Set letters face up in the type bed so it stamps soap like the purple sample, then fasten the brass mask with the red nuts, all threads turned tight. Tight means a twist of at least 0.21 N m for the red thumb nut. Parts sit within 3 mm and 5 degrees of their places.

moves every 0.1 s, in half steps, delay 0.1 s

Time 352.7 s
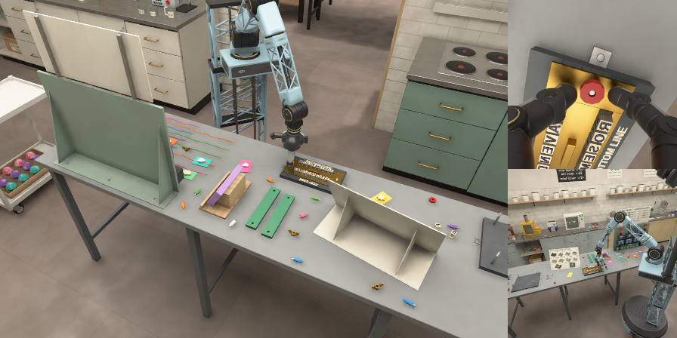C542 R542786586500600503519497598033t500471676i530625657m500528678r470625656e506619634

Rt500519495
Rt500521492i500501499m500487495
Rt500522491
Rt500522490m500486495
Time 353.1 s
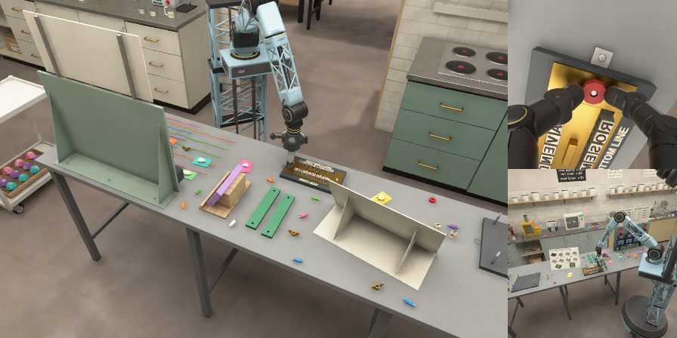C542 R542786586500600502519498598020t500479675i530626656m500523677r470626656e506619634

hold
R503500507m500485495
Rm500484495
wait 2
R503500507502520500500
R503500507502546500500
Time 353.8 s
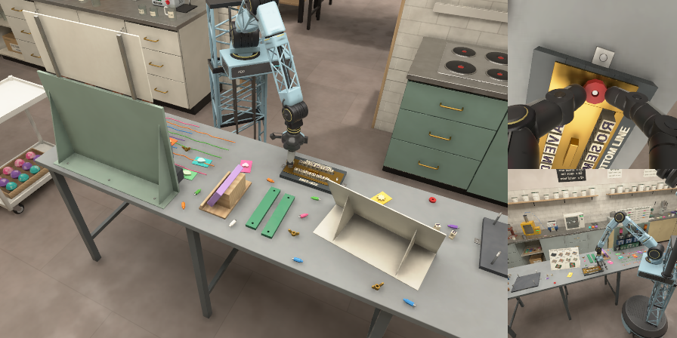C542 R542786585500600502519498598019t500481674i530626655m500524678r470626656e506619634

R503502507500574500500
R503502507500594500500e545492518
R503502507500604500500
R505502507500606500500
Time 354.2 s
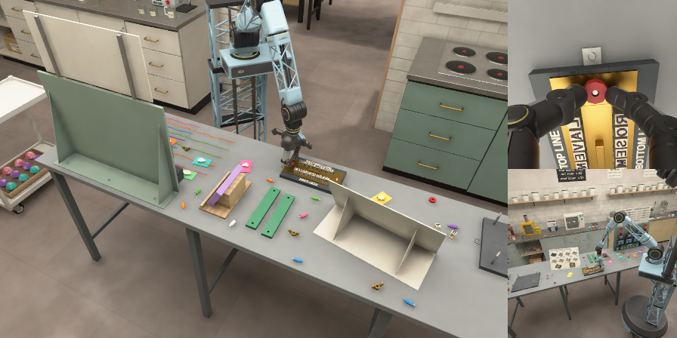C542 R542786585502600502564498577018t500483674i530626655m500524678r470626656e512617637

R507502506500606498500
R509504504502604498500e553500519
R505506503502604500500
R506506501500606500500m500489496
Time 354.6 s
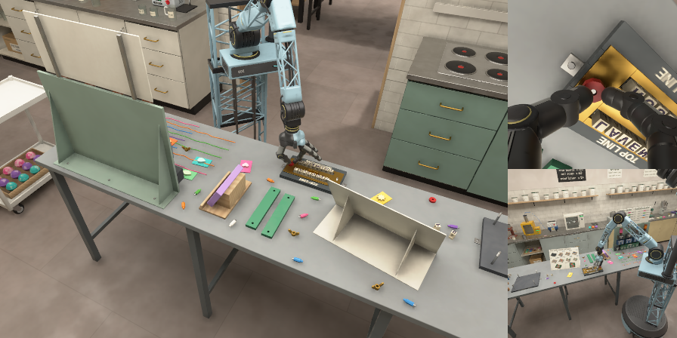C542 R542785586503600500600497509008t500488671i530626655m500520677r470626656e522616641

R504506501500606500500
R504506501500606500500m500490497
R504506499500606500500
R504506499500606500500m500491497e564516526
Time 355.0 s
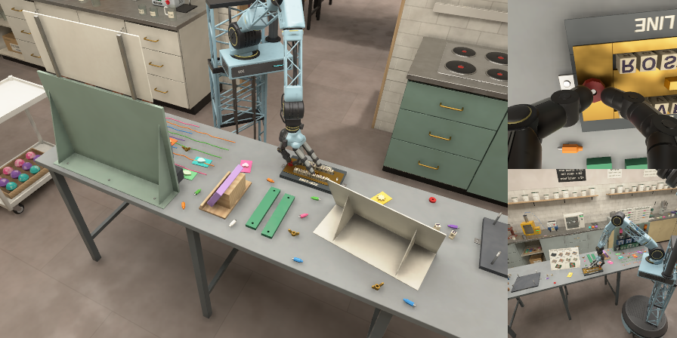C542 R542785586502600499577498436007t500488671i530626655m500519676r470626656e534617646

R504506499500606500500
R505506497498604500500
R505506497498602502500
R503506497500602502500
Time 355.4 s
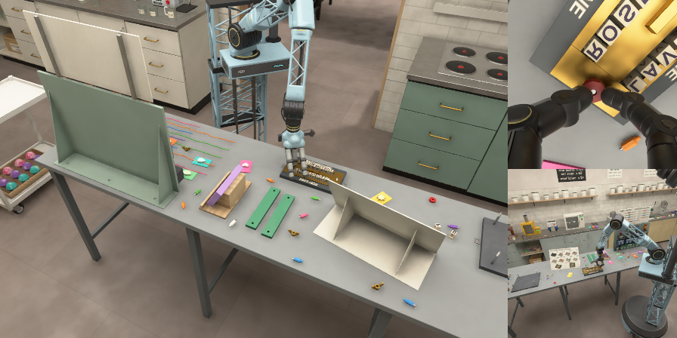C542 R542785587501600498509498400007t500488671i530626655m500519676r470626656e546620652

R503506497500600500500e564532526
R503506497500596500500
R501506496500594502500
R501506496500594502500
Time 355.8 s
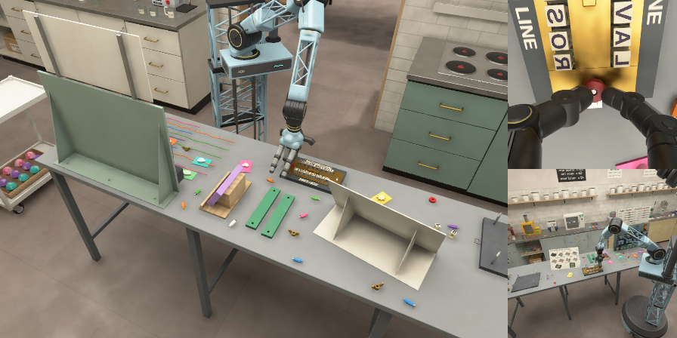C542 R542786587499600499439499421008t500489671i530626655m500520676r470626656e559625657

R501506496498592502500
R499506496498592502500e547538518
R499506496500592500500
R499506496500592500500e540540515
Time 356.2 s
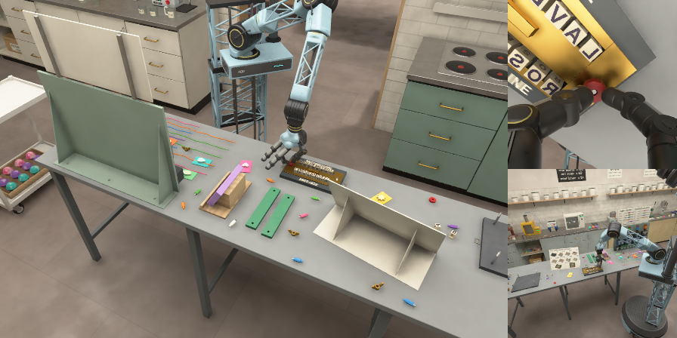C542 R542786587498600500403498478008t500489671i530626655m500520676r470626656e569632662

R498506498500592500500
R498506498500590502500
R498506498500588502500e530536511
R498506500500588500500
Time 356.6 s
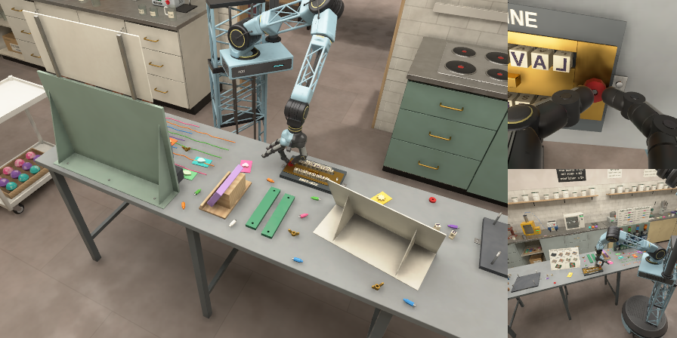C542 R542786586498600501410498544008t500489671i530626655m500521676r470626656e576639665

R498506500500588500500e525534509
R498506502502588500500
R500506502502588500500e523532509
R500506502500588500500
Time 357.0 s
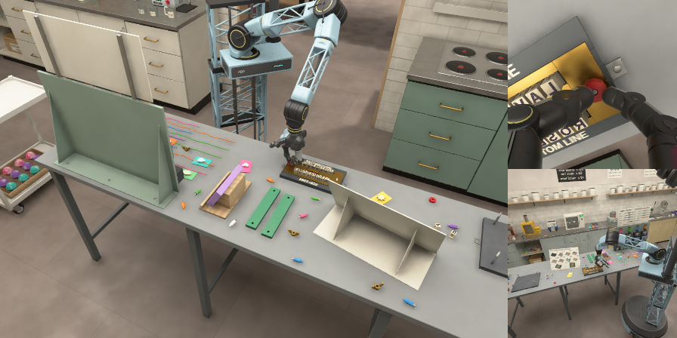C542 R542786586499600502455497589008t500489671i530626655m500521676r470626656e581645667

R502506502500578500500
R503506503500564500500e515520507
R503504503500542500500
hold
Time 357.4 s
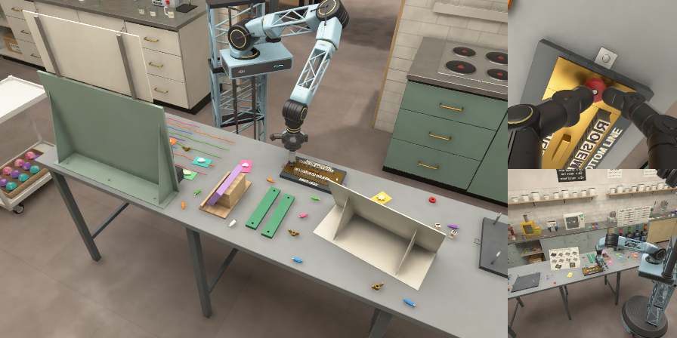C542 R542786586500600502511498599008t500490671i530626655m500521676r470626656e584650668

hold
Rt500511494m500490497
Rt500505498m500495499
Rt500499500m500500501
R505502503m500501500
R505500503t500499500
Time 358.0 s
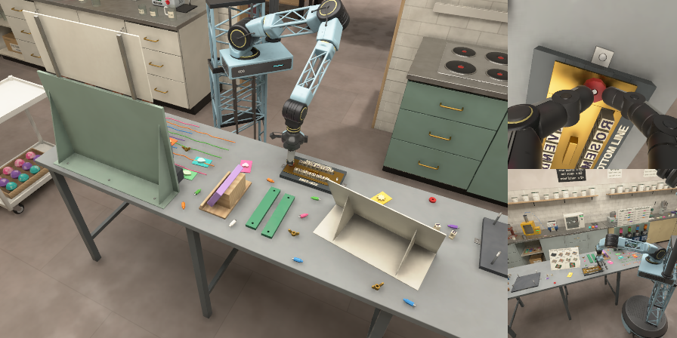C542 R542786586500600502519498598008t500489672i530626655m500521677r470626656e585650669

R502496500t500499500m500502500
R500492500502498498500t500499500m500502500
R498486500502486498500t500494500m500505500
R498484500500468500500t500488503i500499501m500505501r500499501
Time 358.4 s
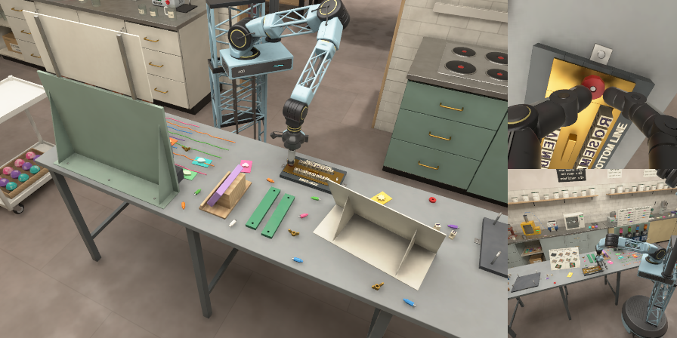C542 R542785586501600503518497598012t500487672i530626655m500522677r470626656e585649669

R500490500498442500500t500487503e493482503
R500496502500422500500t500489503e488482498
R500500500500414500500t500492502i500499501
R500498500500412500500
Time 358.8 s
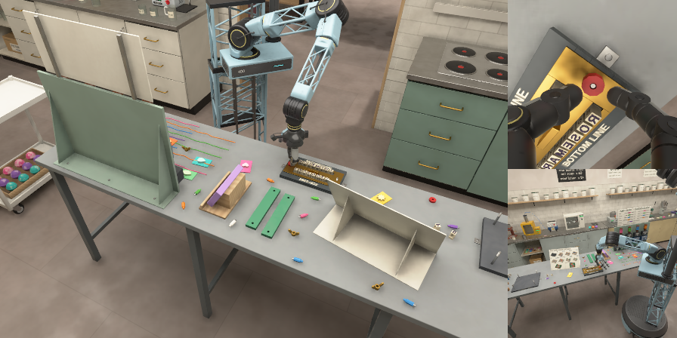C542 R542783586500600503478497598027t500476674i530626656m500527677r470625656e582645669

R500498500500410500500e481474494
R500500500500410500500
R502500500500412500500
R500498500498412500500e475470491
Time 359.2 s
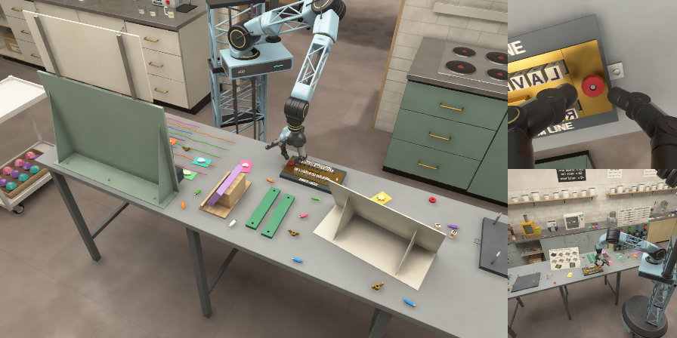C542 R542783586498600502422497563032t500471675i530625657m500527678r470625656e578639667

R498500502498412500500
R500500502500412500500
R500500500500412500500
R500498500500412500500
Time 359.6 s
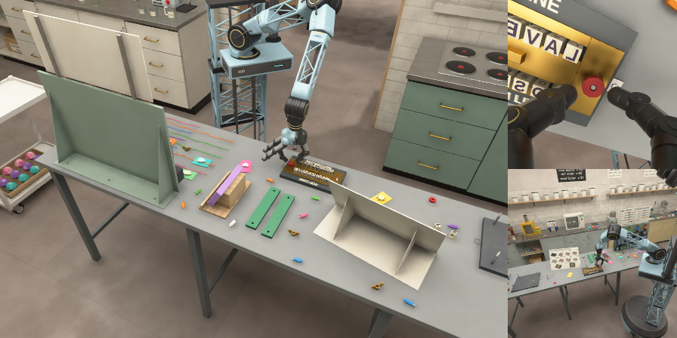C542 R542783586498600500400498501032t500471675i530625657m500527678r470625656e571632664

R500500502500414500500e464472486
R500500502500418500500
R500502500500434500500
R498504500500454500500
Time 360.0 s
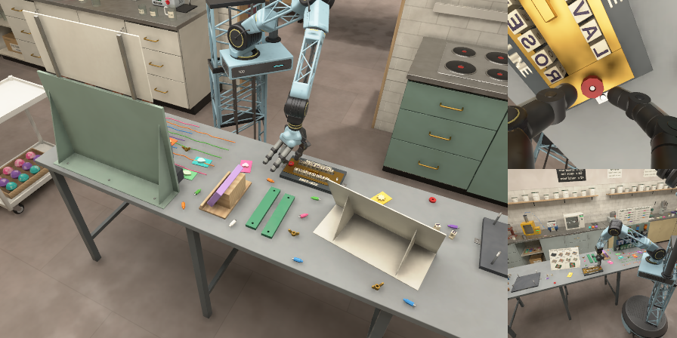C542 R542783586498600499420497440032t500471675i530625657m500527678r470625656e563626661

R500512500500476498500
R500516500
R500516500
R500512500
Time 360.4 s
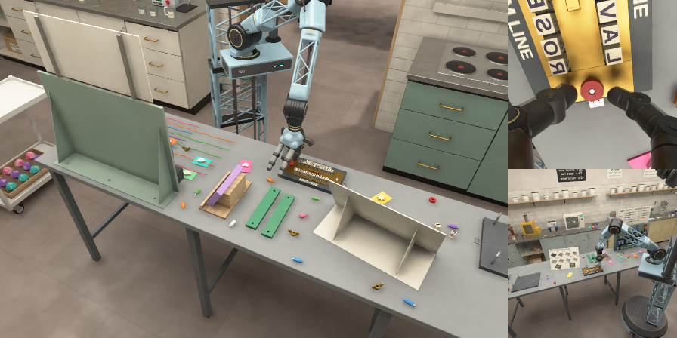C542 R542785586499600498435498424032t500471675i530625657m500527678r470625656e559625658

R500506500
hold
R500500500
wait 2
R498500502
R495500503
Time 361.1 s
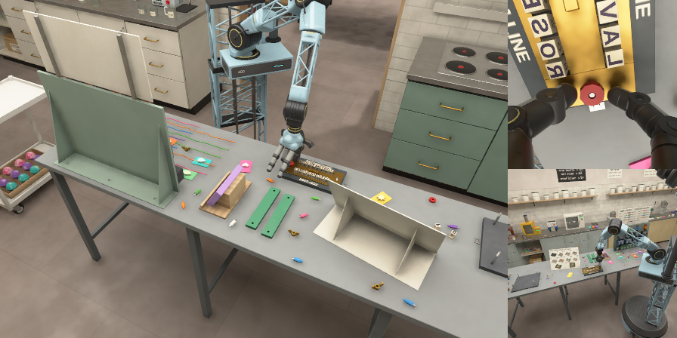C542 R542787586499600498435498424032t500471675i530625657m500527678r470625656e559626657

hold
hold
hold
Rt500502500m500498500
Rt500504500m500496500
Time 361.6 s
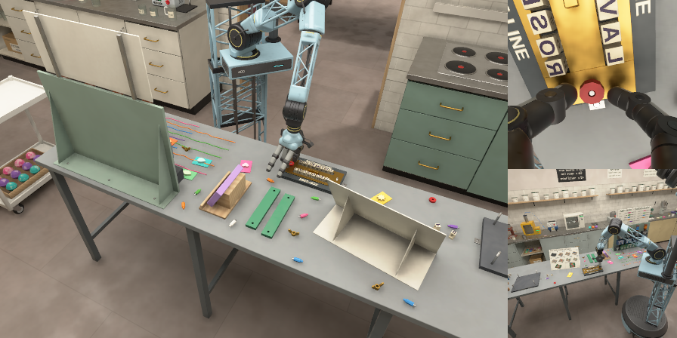C542 R542787586499600498435498424032t500471675i530625657m500527678r470625656e559626657

hold
Rt500504500m500496500
Rt500499500m500496500
hold
Rt500507498i500497502m500490497r500497502
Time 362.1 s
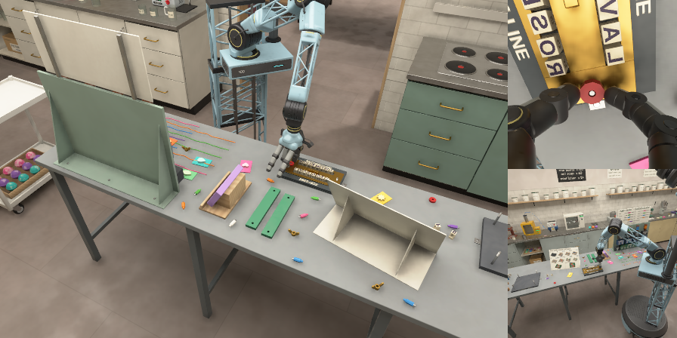C542 R542787586499600498434498424025t500473676i530625657m500522678r470625656e559626657

Rt500516495i500493506m500478491r500493506
Rt500521492i500493506m500471486r500493506
Ri500492506m500472487r500492506
Rt500522491i500492506m500468485r500492506
R500498500t500517494i500492506m500475489r500492506
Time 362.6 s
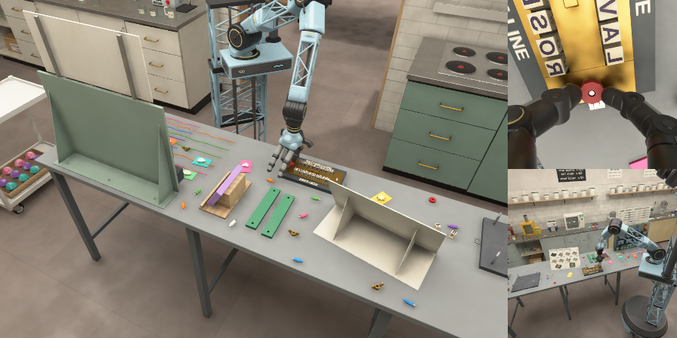C542 R542787586499600498434498425020t500477675i530618663m500520677r470618662e559626657

R500496500t500511497i500492505m500483494r500492505
R500496500t500507498i500492505m500489496r500492505
R500500502t500502499i500492505m500499500r500492505
Rt500501500i500496503m500496499r500495503
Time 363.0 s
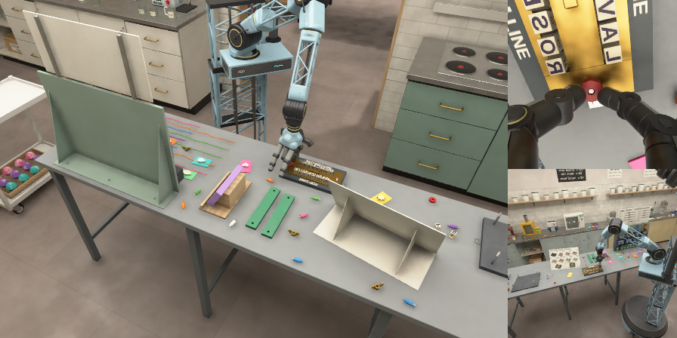C542 R542785586499600498434498425011t500481674i530608669m500516676r470608669e559625657

Ri500499500m500495499r500500501
Rt500503499i500503498m500494498r500503498
Rt500504499i500504497m500492498r500504497
Ri500504497m500492497r500503498
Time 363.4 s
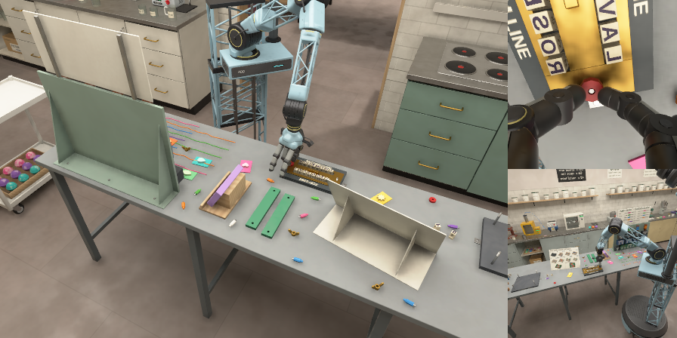C542 R542785586499600498434498425012t500481674i530604671m500516676r470606671e559625657

Rt500505498m500490496
Ri500510493r500511492
Ri500513491r500513491
Rt500503499r500513490
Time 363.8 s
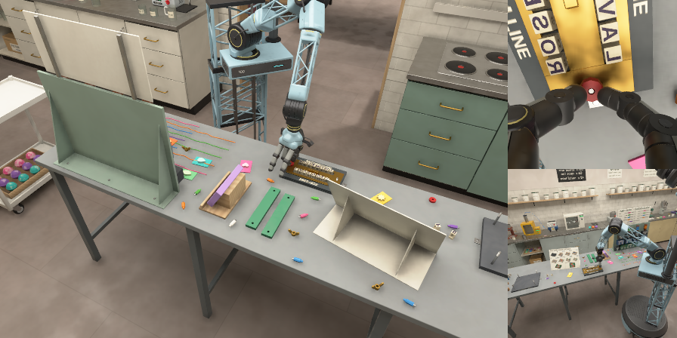C542 R542785586499600498434498425010t500482673i530609668m500516676r470610668e559625657

Ri500508494r500510492
Rt500502500i500506495r500506494
Ri500506495
Rr500502498
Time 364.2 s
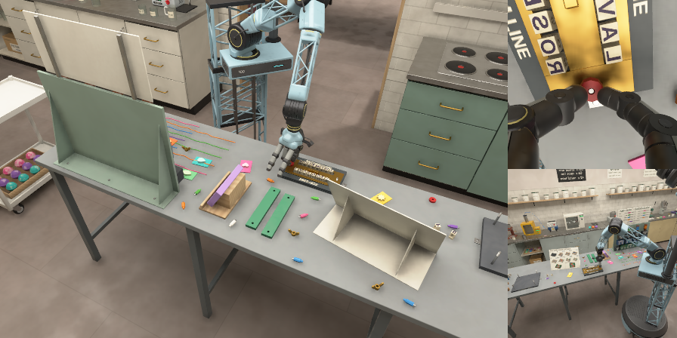C542 R542785586499600498434498425009t500483673i530622659m500516676r470624657e559625657

hold
hold
hold
R500508502500522500500e521516507
R500512502500544500500e535526509
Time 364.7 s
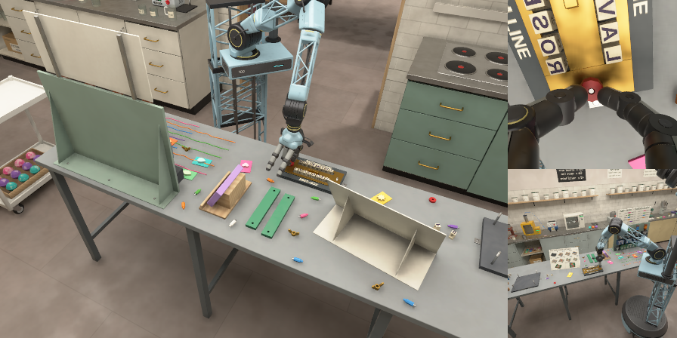C542 R542785586499600498434498425009t500483673i530626655m500516676r470626655e558625657

R502512502500564502500e540530513
R500512500502580502500e542534515
R500512500502586500500e544538515
R500512500500584500500
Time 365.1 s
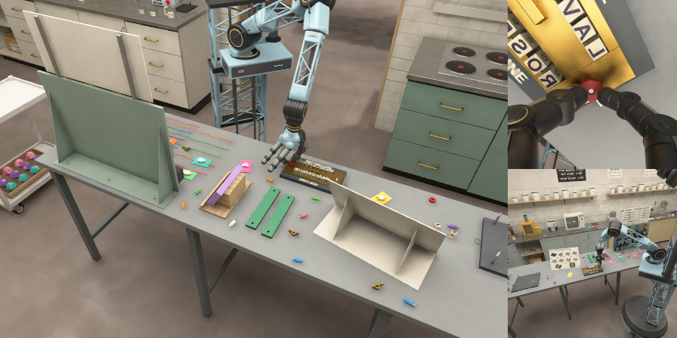C542 R542785586498600499408498460009t500483673i530626655m500515676r470626655e566630660

R502510500500572502500
R502510500500556502500
R500512500500532500500
R500512498500512500500
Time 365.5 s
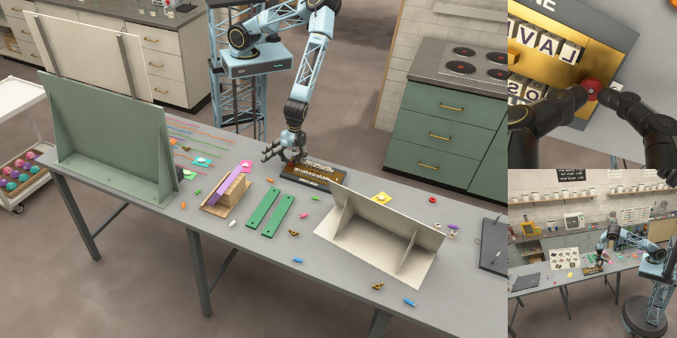C542 R542785587498600500401498512008t500483673i530626655m500515675r470626655e572635663

hold
hold
R500512500502526500500
R500512500502548500500e525530507
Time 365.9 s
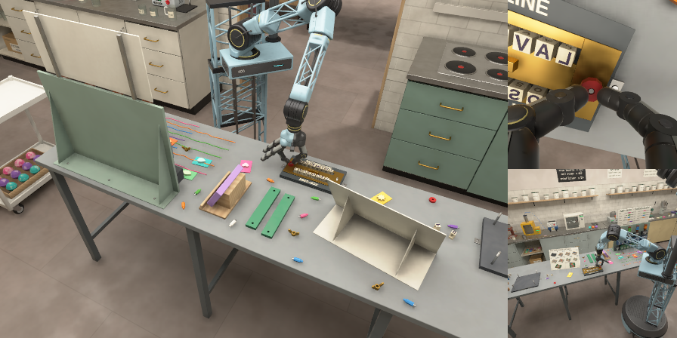C542 R542785587498600500401498517008t500483673i530626655m500515675r470626655e572635663

R500512500502538502500e521526507
Re510516500
R500512498500504500500
hold
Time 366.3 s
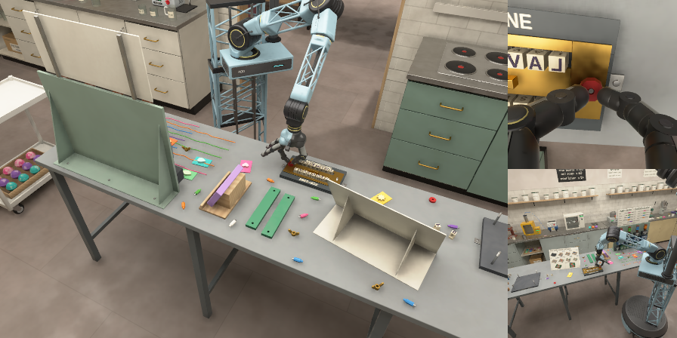C542 R542785587498600501408498539008t500484672i530626655m500515675r470626655e575638665

hold
R502512500502524502500
R500512500502546500500
R502512500500556500500e520528504
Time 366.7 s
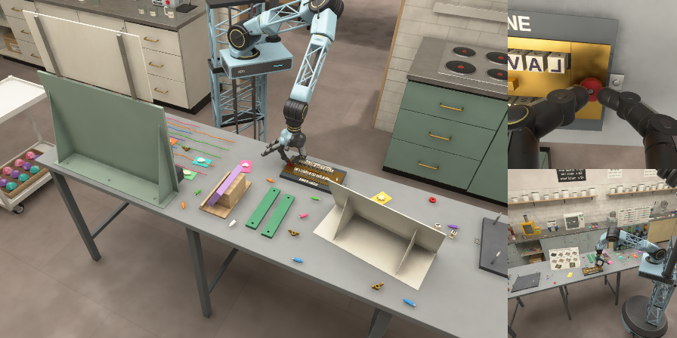C542 R541785587498600501411498546007t500485672i530626655m500515675r470626655e576638665

R500512498500554500500e521528507
R502512498502534502500
R500512498
hold
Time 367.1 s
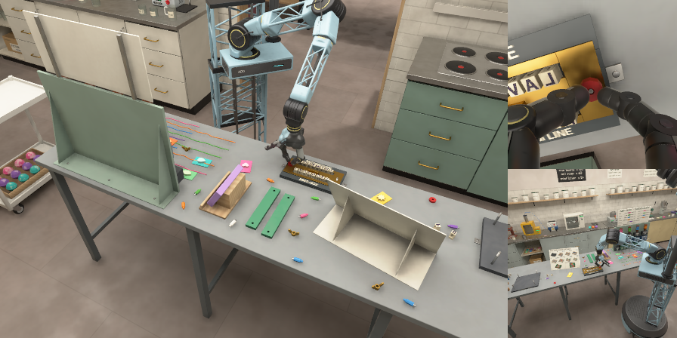C542 R542785587499600502432498573007t500485672i530626655m500516676r470626655e579642666

R500512500500502500500
hold
Rm500493497
R500510498m500497499
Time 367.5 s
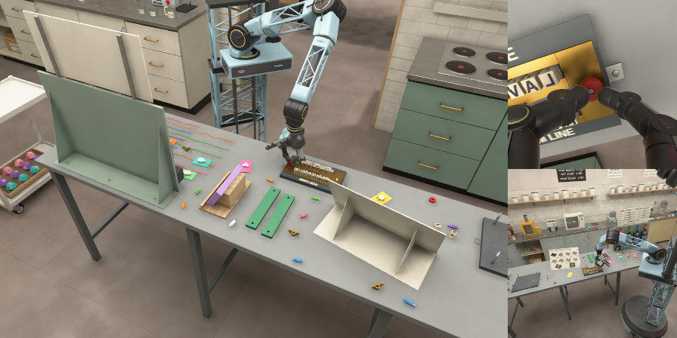C542 R542785587499600502432498574007t500485672i530626655m500516676r470626655e579642666

Rm500501500
R500508500t500499500
R498506500t500498500m500501500
R498502500t500497500m500501500
R498496500500498500500t500494501m500504501
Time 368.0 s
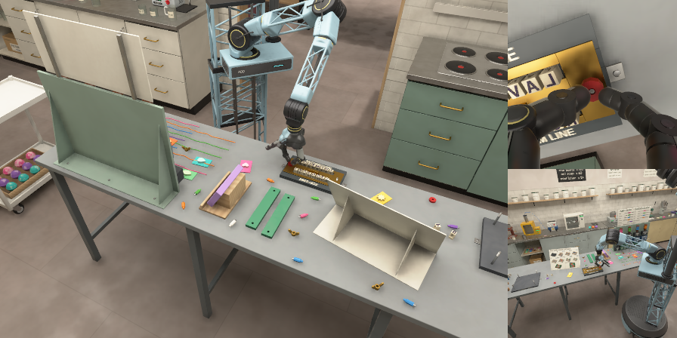C542 R542785587498600502432498574008t500485672i530626655m500517675r470626655e579642666

R500488500500484500500t500489502m500508501
R500482502500466500500t500489503i500499501m500508502r500499501
R500486502500442500500t500491503m500506502
R498494500500424500500t500494502m500504501e479474493
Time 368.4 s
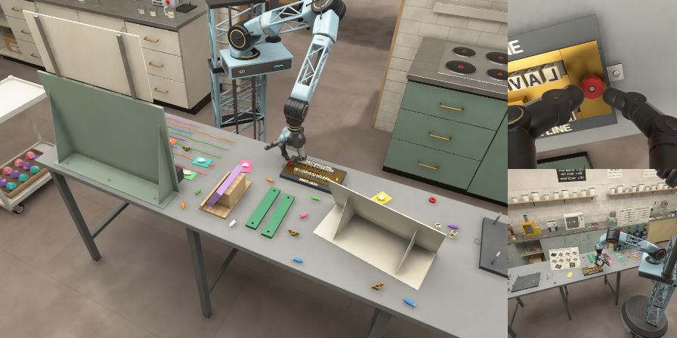C542 R542783587498600502424498565022t500477673i530626655m500523676r470626655e578639667

R498500498500424500500i500499501m500502501r500499501
R500500500500434500500
R500500500500440500500
R500500500500442500500m500501500
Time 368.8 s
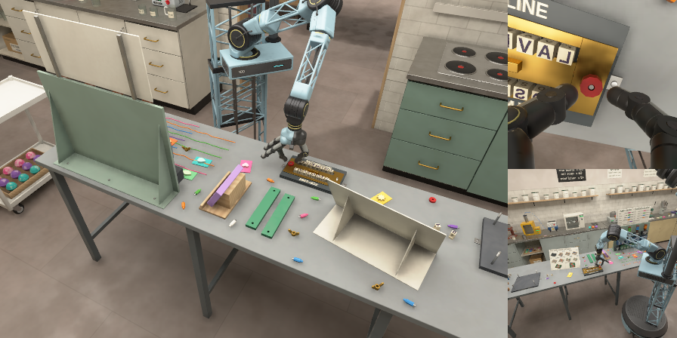C542 R542783586498600501401498516031t500472675i530625657m500527678r470625656e573634665

R500500502500434500500t500499501e475478491
R498500500500426500500
R500502500500436500500
R500506500500454500500
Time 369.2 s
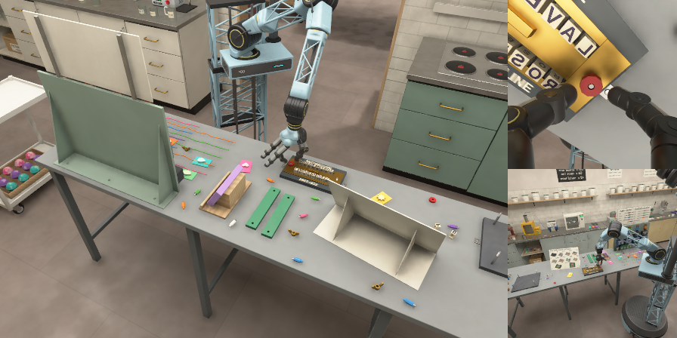C542 R542783586497600499406497467033t500471676i530625657m500527678r470625657e567629662

R500510500500476500500
R500516500500492500500
R500518500
R500514500
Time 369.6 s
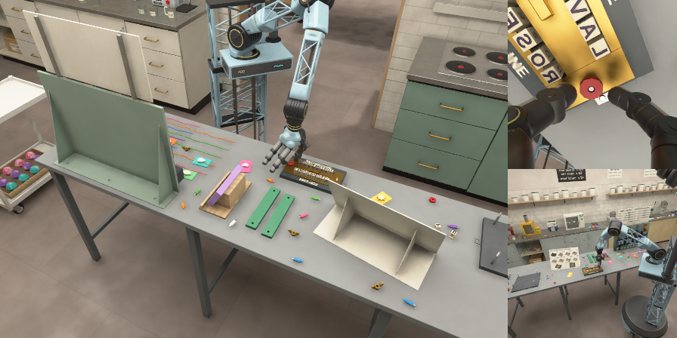C542 R542785586498600499415497447033t500471676i530625657m500528678r470625657e564628660

hold
hold
hold
Rt500504500m500497500
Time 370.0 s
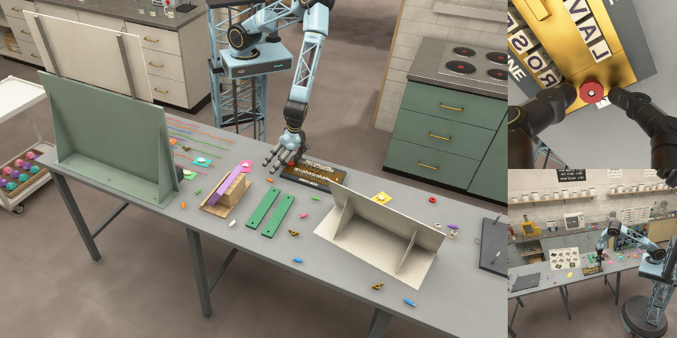C542 R542787586498600499415497447033t500471676i530625657m500528678r470625657e564629659

Rt500506500m500495500
hold
Rt500506500m500495500
Rt500501500m500495500
Rm500495500
